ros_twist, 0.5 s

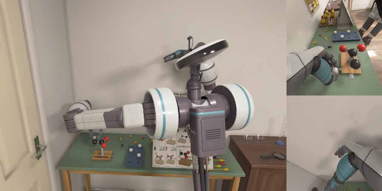R 620 -55 710, 24 89 -38, 94 -31 -13, 119, tips 21 -14 152, 30 130 154, 6 130 155. L 661 492 113, -34 25 -91, -7 95 29, 14, tips 22 -40 153, 36 -76 155, 9 -72 154. Base. Camera -762 471 926, 92 -24 -32, -25 -97 1

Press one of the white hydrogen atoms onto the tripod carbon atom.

right_twist: {linear: {x: 0.000, y: 0.000, z: 0.000}, angular: {x: 0.00, y: 0.00, z: 0.00}}
right_gripper: {position: 0.119}
right_thumb: {thumb_x: 0.000, thumb_y: 0.000, thumb_z: 0.000}
right_index: {index_x: 0.000, index_y: 0.000, index_z: 0.000}
right_middle: {middle_x: 0.000, middle_y: 0.000, middle_z: 0.000}
left_twist: {linear: {x: -0.038, y: 0.011, z: -0.033}, angular: {x: 0.09, y: 0.20, z: 0.06}}
left_gripper: {position: 0.000}
left_thumb: {thumb_x: -0.002, thumb_y: 0.018, thumb_z: 0.009}
left_index: {index_x: 0.000, index_y: -0.008, index_z: 0.005}
left_middle: {middle_x: 0.001, middle_y: -0.010, middle_z: 0.005}
cmd_vel: {linear: {x: 0.000, y: 0.000}, angular: {z: 0.000}}
